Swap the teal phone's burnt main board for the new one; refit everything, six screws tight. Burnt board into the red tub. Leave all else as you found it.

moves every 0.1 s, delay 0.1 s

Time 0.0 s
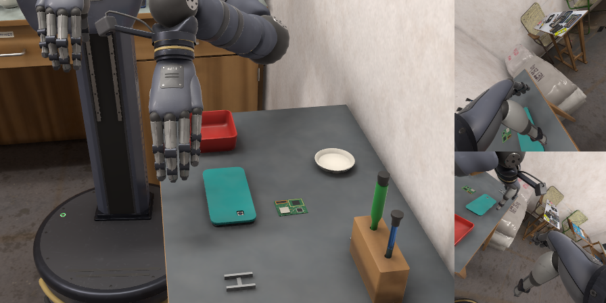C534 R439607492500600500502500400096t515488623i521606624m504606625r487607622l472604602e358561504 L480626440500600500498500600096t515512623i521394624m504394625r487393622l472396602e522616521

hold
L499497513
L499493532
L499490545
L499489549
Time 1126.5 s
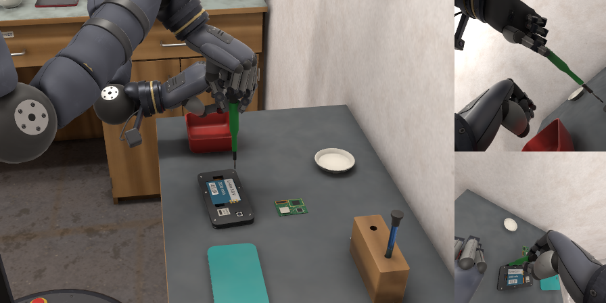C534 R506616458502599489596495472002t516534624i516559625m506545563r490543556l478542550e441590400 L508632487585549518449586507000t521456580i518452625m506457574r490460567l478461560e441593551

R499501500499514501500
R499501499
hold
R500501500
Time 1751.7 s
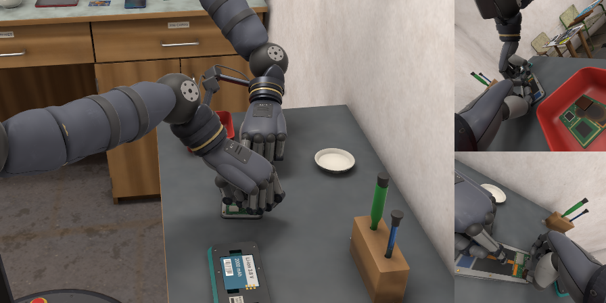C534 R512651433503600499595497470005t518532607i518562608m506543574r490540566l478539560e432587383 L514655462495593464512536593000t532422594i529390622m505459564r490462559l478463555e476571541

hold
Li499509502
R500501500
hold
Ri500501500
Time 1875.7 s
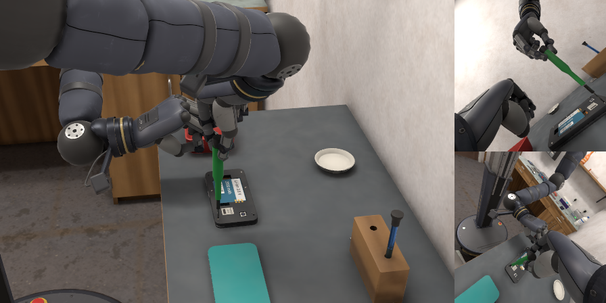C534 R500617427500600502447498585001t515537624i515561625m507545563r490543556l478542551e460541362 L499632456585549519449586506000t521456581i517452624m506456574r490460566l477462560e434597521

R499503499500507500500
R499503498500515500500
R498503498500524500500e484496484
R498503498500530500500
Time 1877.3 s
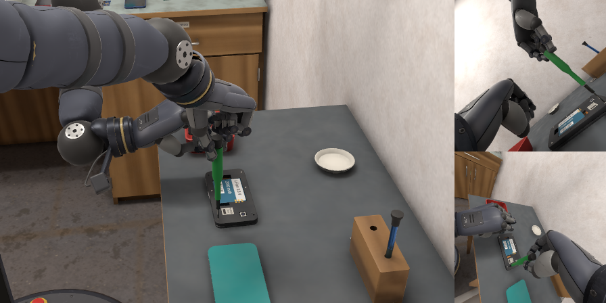C534 R499617427502600502564497577001t515537624i516561625m507545563r490543556l478542551e440538347 L499632456585549519449586506000t521456581i517452624m506456574r490460566l477462560e434597521

hold
R499503499499505501500
R498503499499511501500
R498503500500520500500
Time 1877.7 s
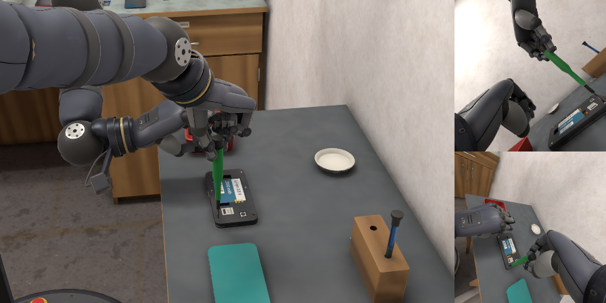C534 R499617427502600501567498574001t515537624i516561625m507545563r490543556l478542551e440539347 L499632456585549519449586506000t521456581i517452624m506456574r490460566l477462560e434597521

R498503500500528500500
R499503500500533500500
R500503500500535500500
R500503500500535500500
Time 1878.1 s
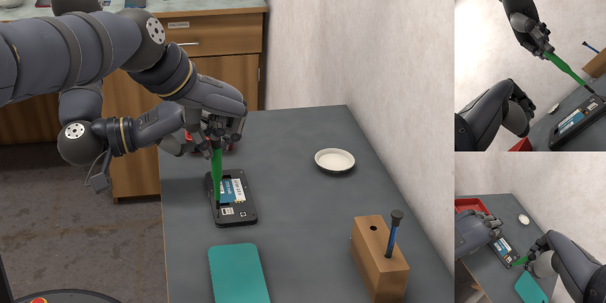C534 R498617427502600501594498535001t515537624i516561625m507545563r490543556l478542551e436549349 L499632456585549519449586506000t521456581i517452624m506456574r490460566l477462560e434597521

R500503501499534500500
R499503501499534500500e511526520
R499503501499535500500t504520492
R499503501500530501500
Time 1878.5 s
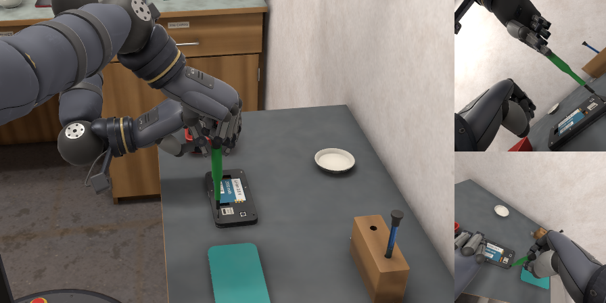C534 R498617427503600499599497486001t515537624i516561625m507545563r490543556l478542551e439560357 L499632456585549519449586506000t521456581i517452624m506456574r490460566l477462560e434597522

R500503500500523501500
R500503499499515500500
R499503499499507500500
hold
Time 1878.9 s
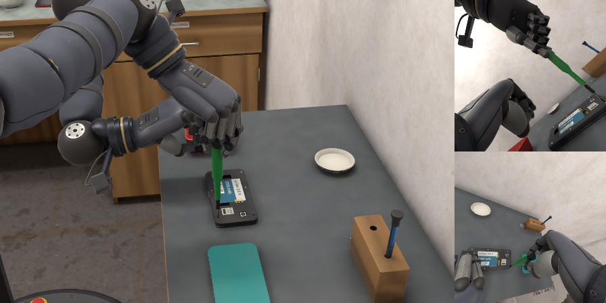C534 R498617428502600499593497464001t516537624i516562625m507545563r490543556l478542551e442565362 L499632456585549519449586506000t521456581i517452624m506456574r490460566l477462560e434597522

hold
Rt502519493
R500501500
R500499500
R500498500
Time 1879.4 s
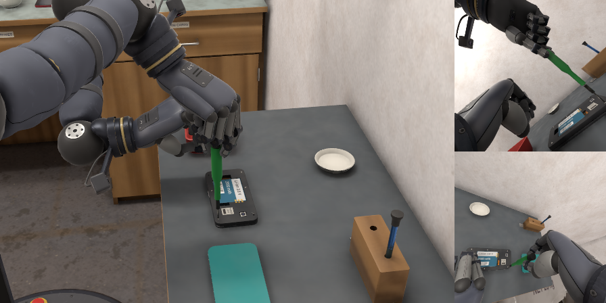C534 R498617427502600499593497463001t516537624i516562625m507545563r490543556l478542551e442565362 L499632456585549519449586506000t521456581i517452624m506456574r490460566l477462560e434597521

R500496499500498501500
R500496499500489501500
R500499499500476501500e493479481
R500500499500461501500
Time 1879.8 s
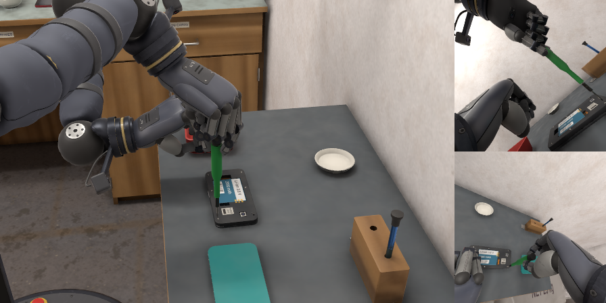C534 R498616427501600498598499480001t516537624i516562625m507545563r490543556l478542551e441561358 L499632456585549519449586506000t521456581i517452624m506456574r490460566l477462560e434597521

R500500498501451500500
R500500498501449500500
R501500499501452500500e498465483
R502499500501457500500
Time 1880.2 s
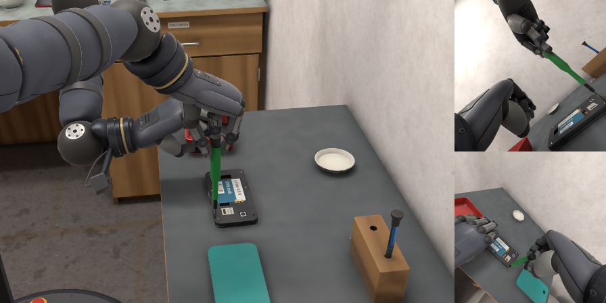C534 R498616427501600499587500549001t516537624i516562625m507545563r490543556l478542551e436546348 L499632456585549519449586506000t521456581i517452624m506456574r490460566l477462560e434597521

R502498500501464500500e512471495
R501499500501469500500
R502499499501471500500
R501499499500470500500
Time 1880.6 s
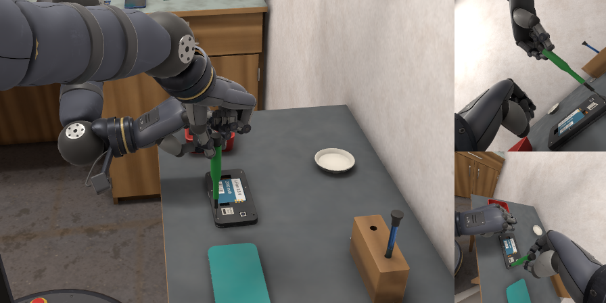C534 R499616426501600500554499584001t516537624i516562625m507545563r490543556l478542551e442536348 L499632456585549519449586506000t521456581i517452624m506456574r490460566l477462560e434597521

R501500500500470500500
R501500501500469500500e515499509
R501499502501467500500
R501499501500459500500t501519493
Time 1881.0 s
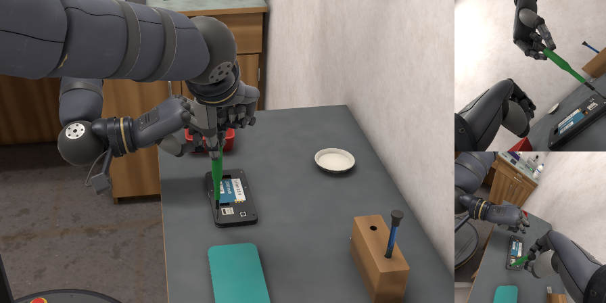C534 R499616426501600500517500599001t516537624i516562625m507545563r490543556l478542551e446535350 L499632456585549519449586506000t521456581i517452624m506456574r490460566l477462560e434597521

R500500501500449500500e530509525
R501500502500444500500
R502500502500443501500
R501500502500443501500e536502540
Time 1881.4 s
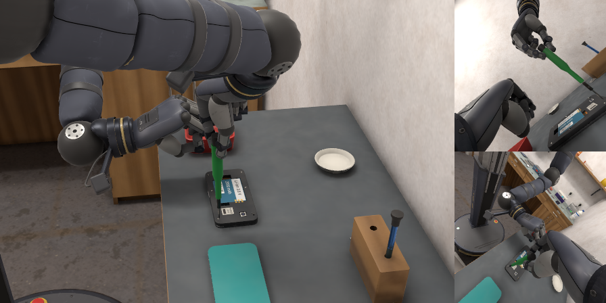C534 R500616427500600502437499578001t516537624i516562625m507545563r490543556l478542551e462539363 L499632456585549519449586506000t521456581i517452624m506456574r490460566l477462560e434597521

R500499502500444500500
R500500502499444499500e528497539
R499500501499445499500
R500500501499454500500e518494529
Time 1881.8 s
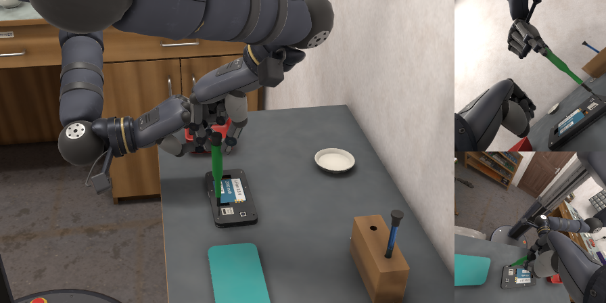C534 R500616428499600502402499517001t516537624i516562625m507545563r490543556l478542551e472539375 L499632456585549519449586506000t521456581i517452624m506456574r490460566l477462560e434597521

R500500500499467500500
R501500500499483499500
R500501500499494500500
R499502499
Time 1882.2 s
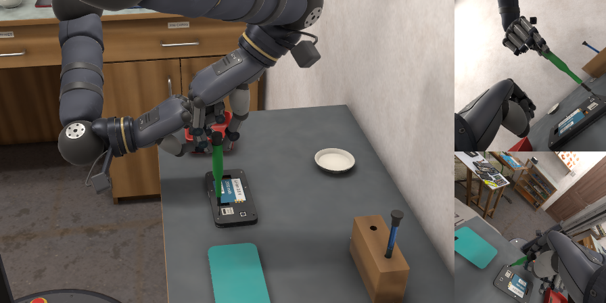C534 R500616428499600501403499476001t516537624i516562625m507545563r490543556l478542551e477537384 L499632456585549519449586506000t521456581i517452624m506456574r490460566l477462560e434597521

hold
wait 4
R500500500
hold
hold
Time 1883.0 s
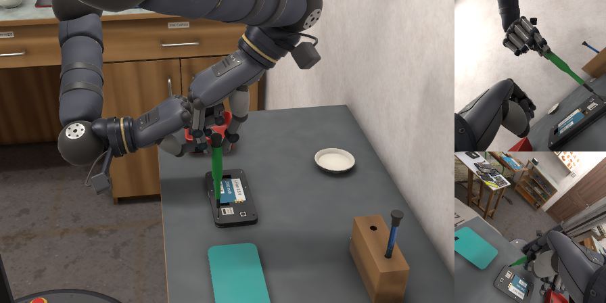C534 R500616428498600501403499477001t516537624i516562625m507545563r490543556l478542551e477537384 L499632456585549519449586506000t521456581i517452624m506456574r490460566l477462560e434597521

hold
hold
hold
hold
hold
hold
R499501500
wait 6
R500500501
hold
hold
hold
R500501500
R500502500
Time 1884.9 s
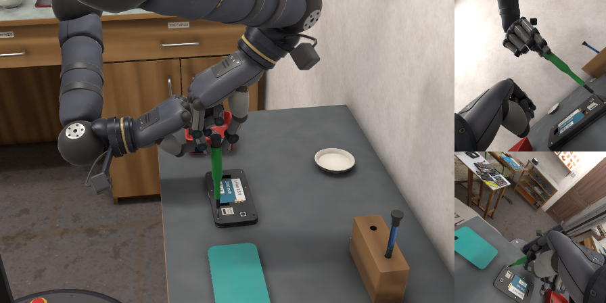C534 R499616428498600500403499477001t516537624i516562625m507545563r490543556l478542551e477538384 L499632456585549519449586506000t521456581i517452624m506456574r490460566l477462560e434597521

hold
hold
R500499500
R500498500
hold
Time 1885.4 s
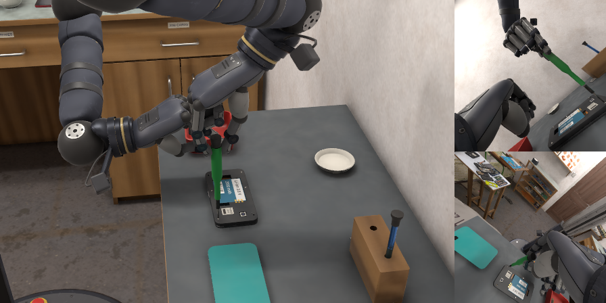C534 R499617428498600500403499477001t515537624i516562625m507545563r490543556l478542551e477538384 L499632456585549519449586506000t521456581i517452624m506456574r490460566l477462560e434597521

hold
hold
R499499500
hold
R500499500
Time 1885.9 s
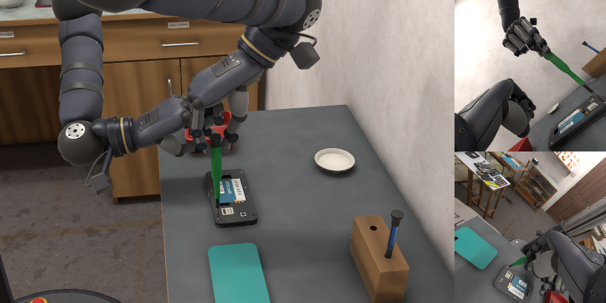C534 R499616428498600500403499477001t515537624i516562625m507545563r490543556l478542551e477538384 L499632456585549519449586506000t521456581i517452624m506456574r490460566l477462560e434597521

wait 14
R500501500
hold
hold
hold
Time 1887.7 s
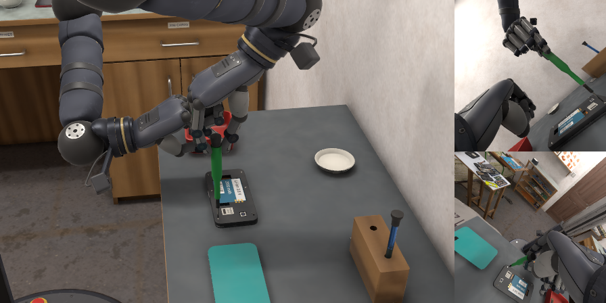C534 R499616428498600501403498477001t515537624i516562625m507545563r490543556l478542551e477538384 L499632456585549519449586506000t521456581i517452624m506456574r490460566l477462560e434597521

R500502499
R500503499
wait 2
R500503500
hold
R500503500
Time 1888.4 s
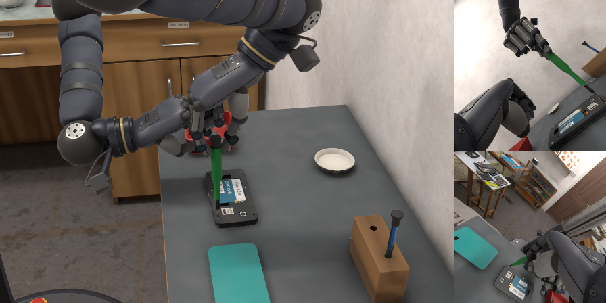C534 R499617428498600501403499477001t515537624i516562625m507545563r490543556l478542551e477538384 L499632456585549519449586506000t521456581i517452624m506456574r490460566l477462560e434597521

R500504500500501500500
R501504500500507500500
R501503500500515500500
R501503499500523500500e494502489
R501503498500530499500
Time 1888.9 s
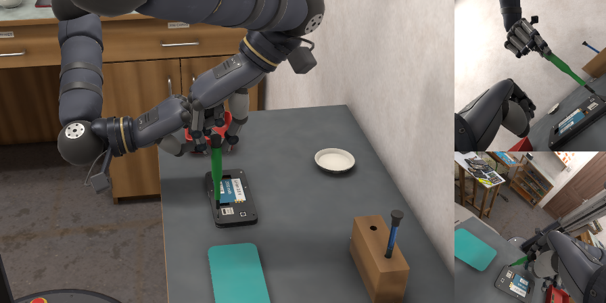C534 R500617428498600501400499491001t514537624i516562625m507545563r490543556l478542551e476539382 L499632456585549519449586506000t521456581i517452624m506456574r490460566l477462560e434597521

R501503498500534499500
R500503499500534500500
R500503499500534500500e485502478
R500503499501534500500
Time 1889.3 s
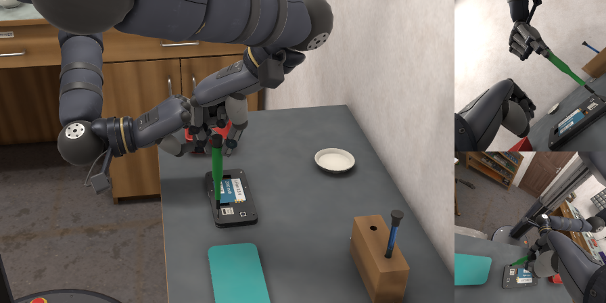C534 R500617428499600501405499533001t514537624i516562625m507545563r490543556l478542551e471540375 L499632456585549519449586506000t521456581i517452624m506456574r490460566l477462560e434597521

R500503498501534500500
R500503498500533500500
R500503498500528500500e484498481
R499503499500520500500
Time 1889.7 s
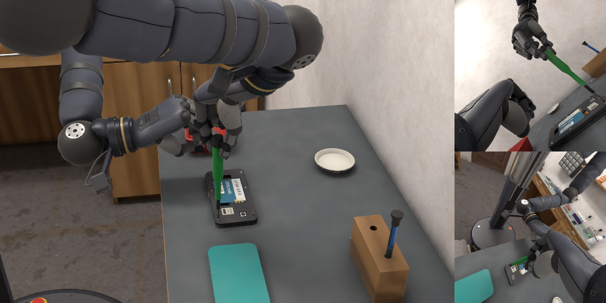C534 R500617427500600501436499577001t514537624i516562625m507545563r490543556l478542551e462540364 L499632456585549519449586506000t521456581i517452624m506456574r490460566l477462560e434597521

R500503499500511500500
hold
hold
hold
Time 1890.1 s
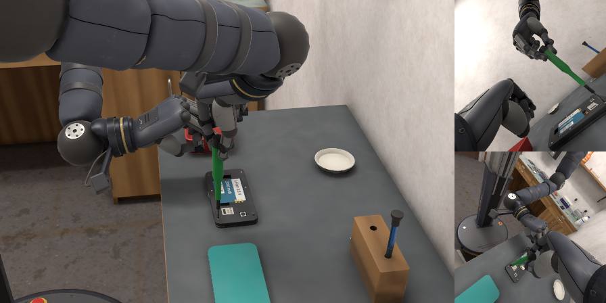C534 R500617427500600501447499585001t514537624i516562625m507545563r490543556l478542551e460539362 L499632456585549519449586506000t521456581i517452624m506456574r490460566l477462560e434597521

R499503499500507500500t504519493
R499503499500515500500
R499503499500524500500
R499503499500530500500
